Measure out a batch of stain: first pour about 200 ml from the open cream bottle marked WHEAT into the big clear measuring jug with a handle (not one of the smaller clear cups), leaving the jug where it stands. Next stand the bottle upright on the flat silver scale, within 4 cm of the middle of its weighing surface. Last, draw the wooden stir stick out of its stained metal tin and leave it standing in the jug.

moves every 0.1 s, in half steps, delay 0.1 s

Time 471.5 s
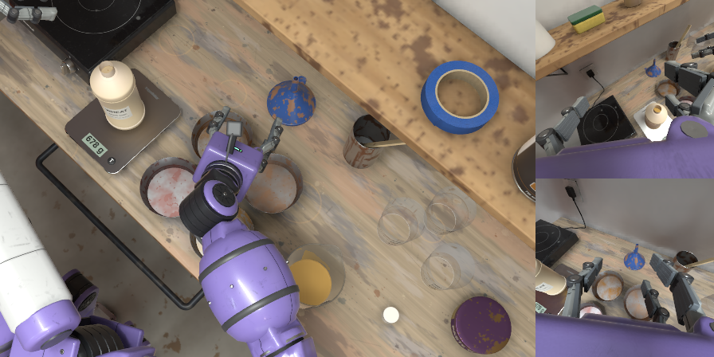C571 R505748357526557578588520456073e519714230 L416708410578553533538500408128e319744399

R605506477512536507492
R603506476512534507500
R604506474510534507491
R604506474510536507500e495504485
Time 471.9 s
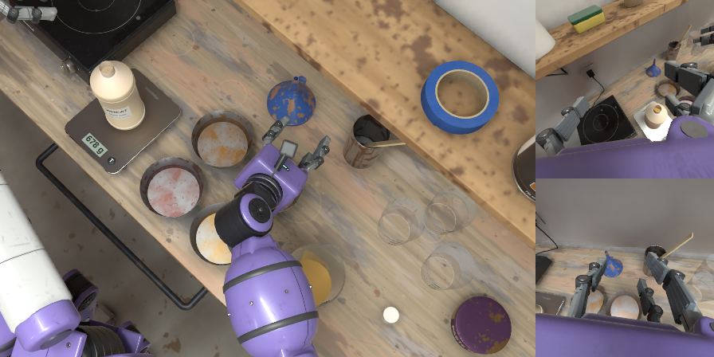C571 R528750351543553574572529437057e517718223 L416708410578553533538500408128e319744399

R605506477510536507492
R604508481510534507500
R602518484510532508497
R592530502508524506500
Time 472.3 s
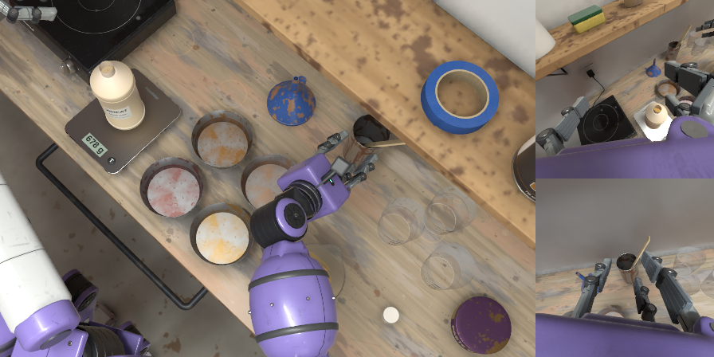C571 R551752347557550565552539424046e518719223 L416708410578553533538500408128e319744399

R577538519506516502500
R550536525502508501500
R527528522e510502528
R510516513e504496517
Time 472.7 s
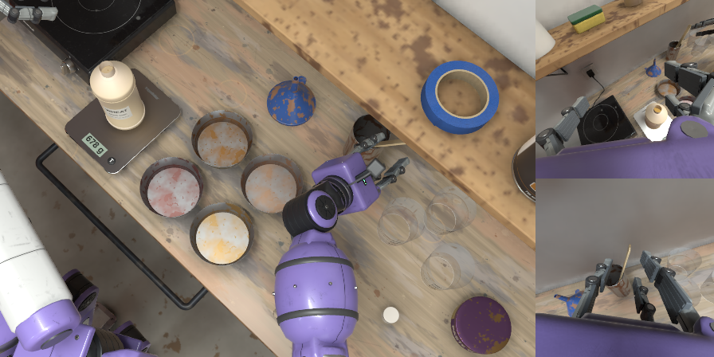C571 R563760351561550561546541421046e520720229 L416708410578553533539500408128e319744399

hold
hold
hold
R508506508
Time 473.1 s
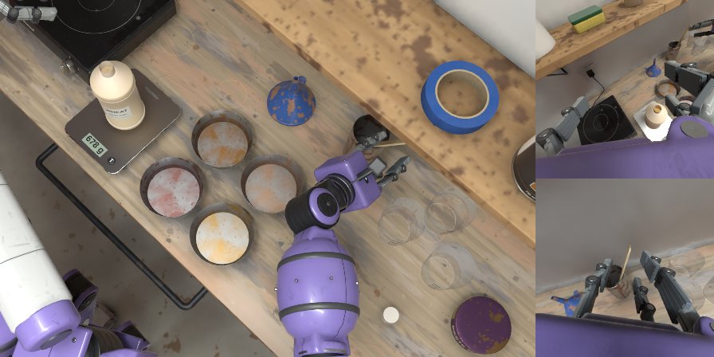C571 R563760352561550562546541421046e521720230 L416708410578553533538500408128e319744399

R516514518499502502500
R528524527
R534530534499500502500
R535530534498500504500
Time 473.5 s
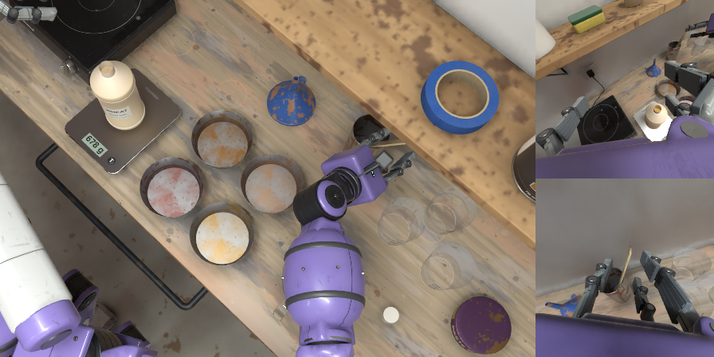C571 R569765357561551561545541421046e523721236 L416708410578553533539500408128e319744399

R532528531
R524520525
R515514515500502500500
R508504508
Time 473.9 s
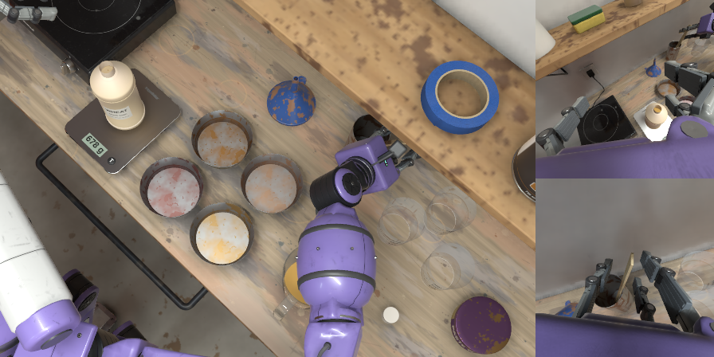C571 R575770363561552560544541420046e524723243 L416708410578553533539500408128e319744399

hold
hold
R500500500500500500460
R500500500500500500460
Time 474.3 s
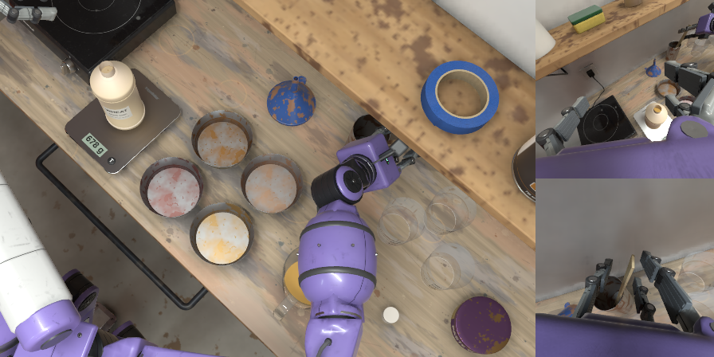C571 R575770363561552560543541420046e525723244 L416708410578553533538500408128e319744399

R500500500500500500460
hold
R500500500500500500460
R500500500500500500472
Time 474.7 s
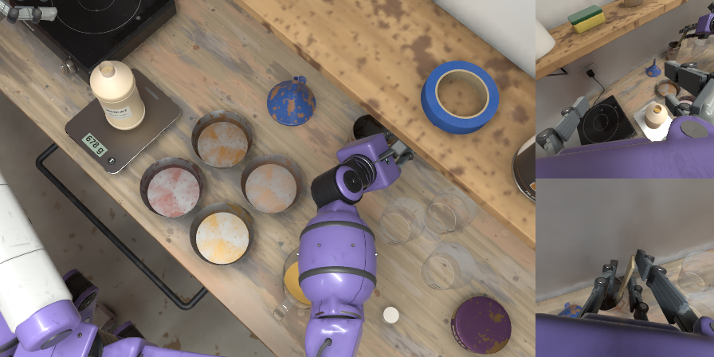C571 R575770363561552560543541420008e525723244 L416708410578553533538500408128e319744399

hold
hold
R499498497
R494488493504502495500
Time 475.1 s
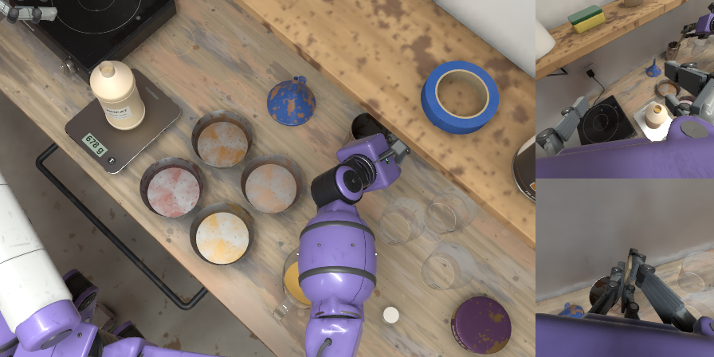C571 R575770363561552560543541420002e525723244 L416708410578553533538500408128e319744399

R487476490508506486500
R478460484509512478500e497494488
R471440481512514472500e496490490
R465420481512514471500
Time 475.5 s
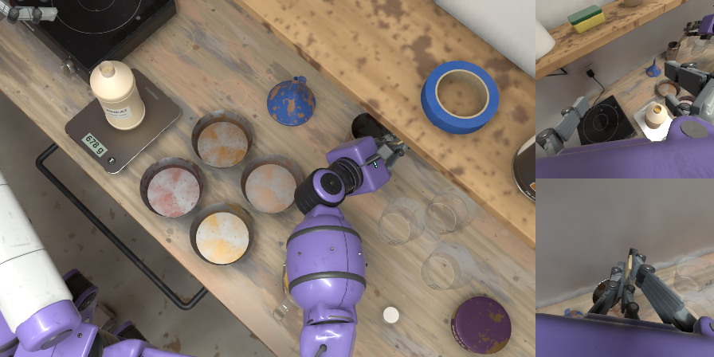C571 R570761360572538558544540420002e524722241 L416708410578553533538500408128e319744399

R463408480508514471500
R460402481503512473500
R460400477499510478500e491472496
R463408458494510489500
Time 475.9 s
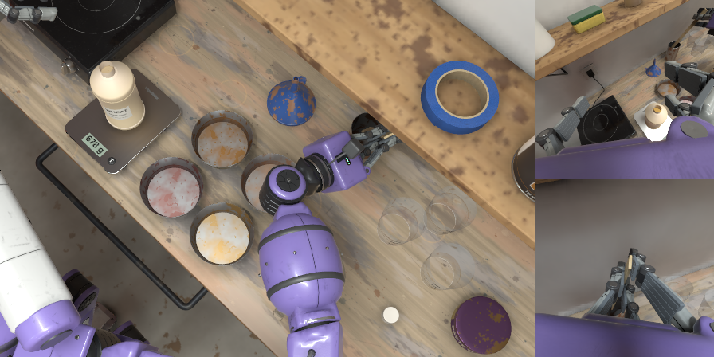C571 R562740355582521553544534417002e523719239 L416708410578553533538500408128e319744399

R466420438487512499500
R467436419482514507500
R470452407477514514500
R468470400475514518500
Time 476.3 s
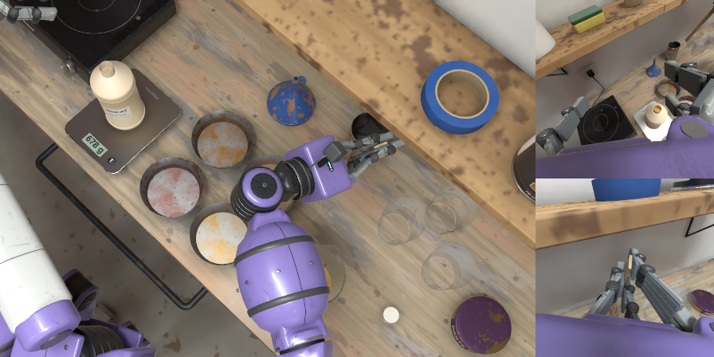C571 R554726338586530542536525410002e519714230 L416708410578553533538500408128e319744399

R466486395475514518500
R467496393474514520500
R466502395474516520500
R465502398475516518500
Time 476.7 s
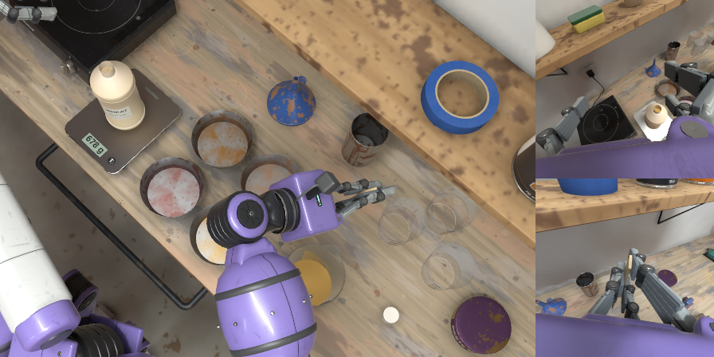C571 R547724315584547527524513404002e514714219 L416708410578553533538500408128e319744399

R468502406475514518500
R476502427480510516500
R486502451487506510500
R493502475493504506500
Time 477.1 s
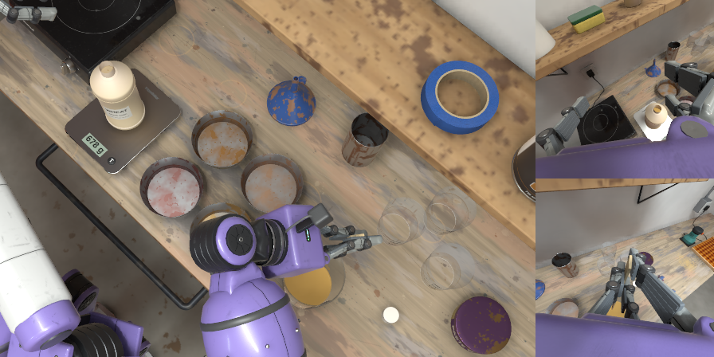C571 R541724299581557514516501401002e512715213 L416708410578553533538500408128e319744399

R497502492497502503500
R499500502
hold
hold
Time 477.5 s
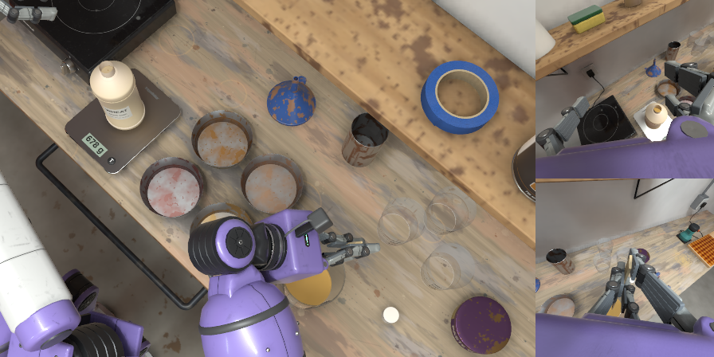C571 R541724298580559512515500401002e512715214 L416708410578553533538500408128e319744399

hold
R503520499
R506544500499500502500
R512570503500500504500
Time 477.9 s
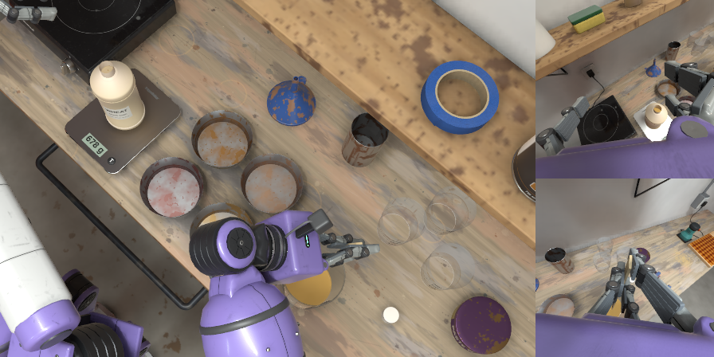C571 R541728298580559512515500401002e512716212 L416708410578553533538500408128e319744399

R514590504500500506500
R514598502500500506500
R513600501500498506500
R513596501500498506500
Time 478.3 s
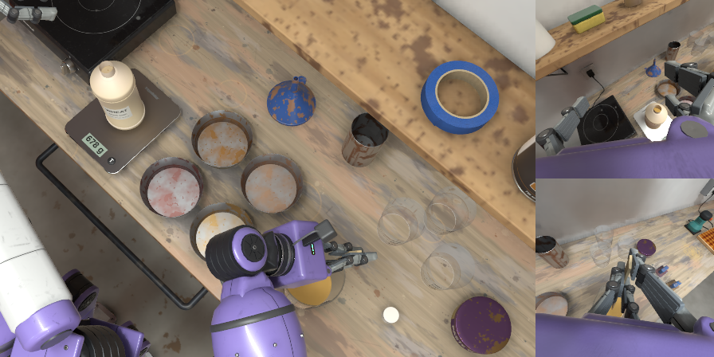C571 R545749299577562512515500401002e511720209 L416708410578553533538500408128e319744399

R513586501500500506500
R510566502
R506546502498500504500
R502530501
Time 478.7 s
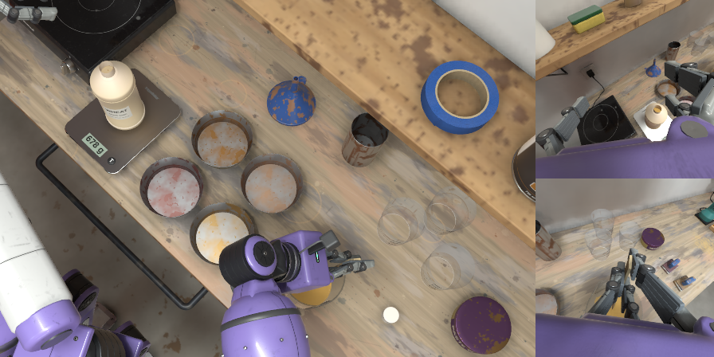C571 R547765299575565511514500401002e511721209 L416708410578553533538500408128e319744399

R502516501501498503526
R500508500
R501502498500500500500
R500500500
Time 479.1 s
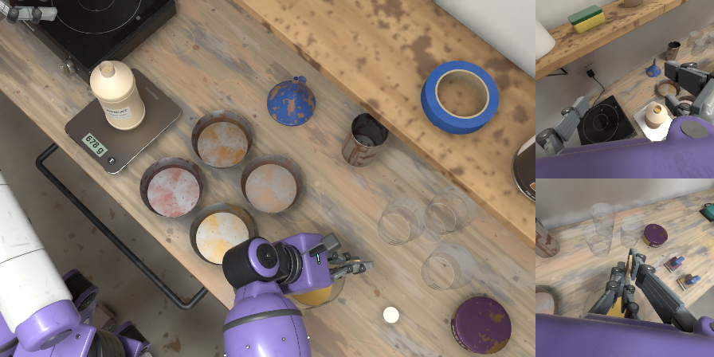C571 R547767299575566512515500401005e511721208 L416708410578553533538500408128e319744399

hold
hold
R498498499500500500510
R484486497
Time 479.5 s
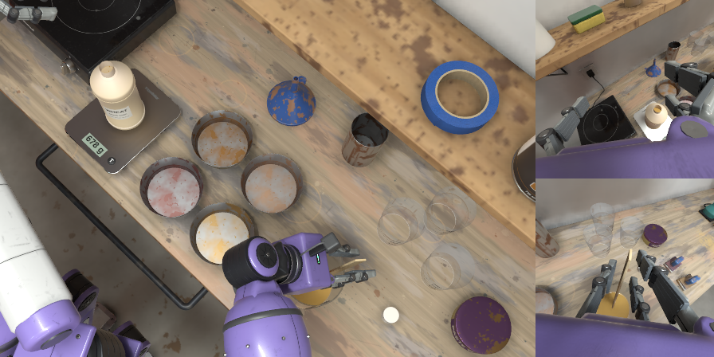C571 R547767299575566511515500401040e511721209 L416708410578553533538500408128e319744399

R469470496500500500529
R457444493
R454424491500500500540
R467408495500500500528
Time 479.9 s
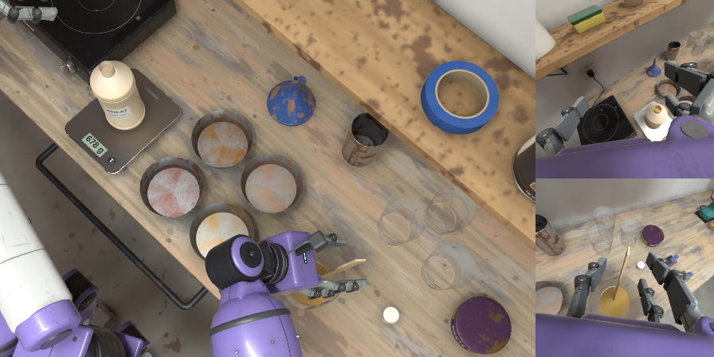C571 R539755298575565512515501401086e510720208 L416708410578553533538500408128e319744399

R483400499500500500533
R492404499
R494412500500502500526
R494432500
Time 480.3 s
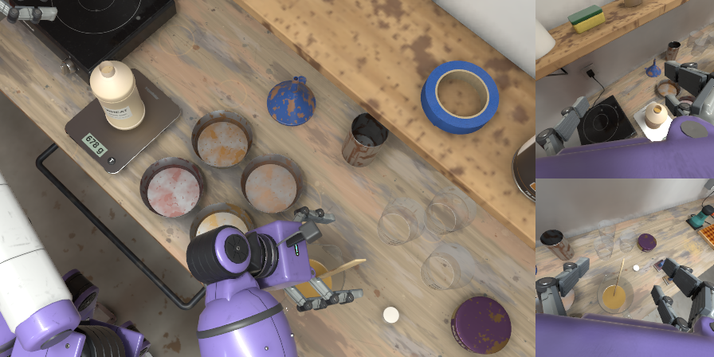C571 R536735297575566512515501401128e511717212 L416708410578553533539500408128e319744399

R496456500498500499500
R500478500
hold
hold
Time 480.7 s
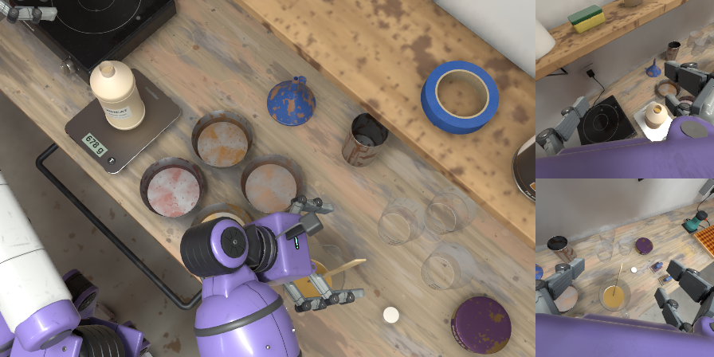C571 R535729297575566511515500401128e512716214 L416708410578553533538500408128e319744399

hold
hold
hold
hold
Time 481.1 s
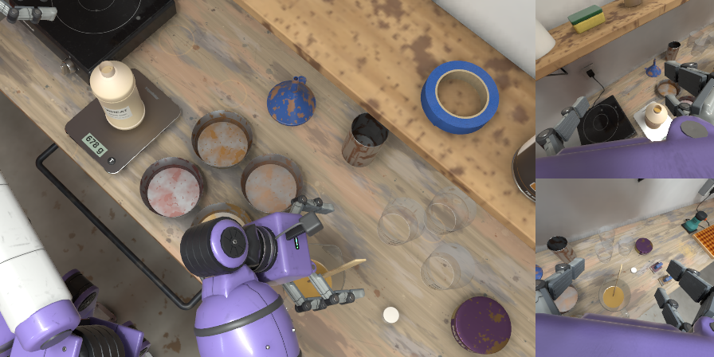C571 R535729297575565511515500401128e512716214 L416708410578553533538500408128e319744399

hold
hold
hold
hold
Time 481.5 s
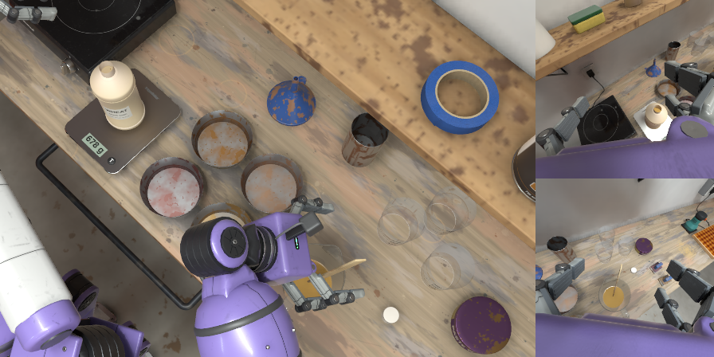C571 R535729297575565511515500401128e512716214 L416708410578553533538500408128e319744399

hold
hold
hold
hold
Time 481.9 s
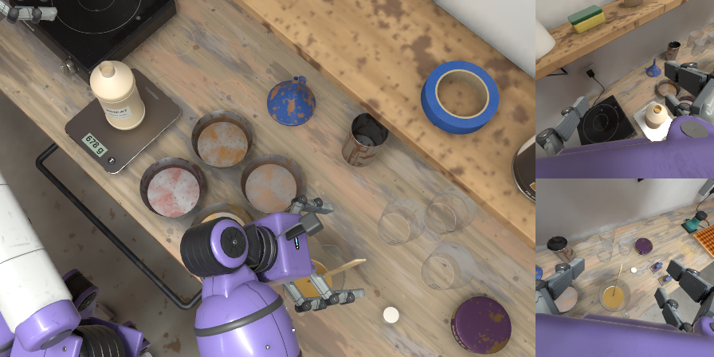C571 R535729297575565511515500401128e512716214 L416708410578553533538500408128e319744399

hold
hold
hold
hold
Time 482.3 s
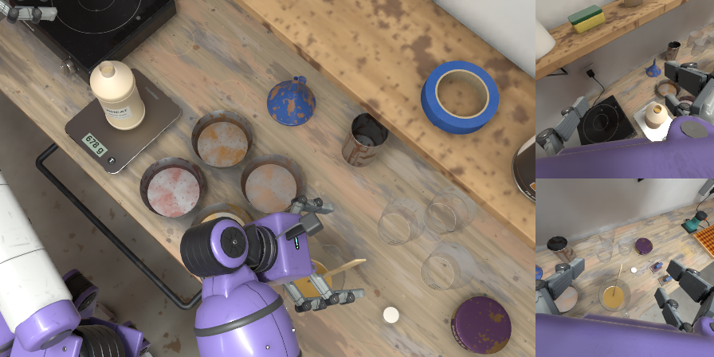C571 R535729297575565511515500401128e512716214 L416708410578553533538500408128e319744399

done
